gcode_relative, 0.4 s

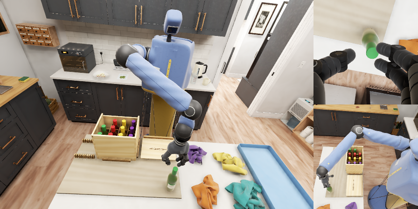R 775 305 299, -1 -1 -100, -48 88 0, 33, tips 0 -29 176, 15 27 178, -15 27 179. Base. Camera 1250 306 1016, -77 -22 -59, -34 94 9

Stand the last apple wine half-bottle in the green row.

G91 G1 X1.9 Y17.0 Z-1.0 A0.1 B-0.4 C-1.3 S33.4
M100 (base) 0.0 -0.1 -0.1
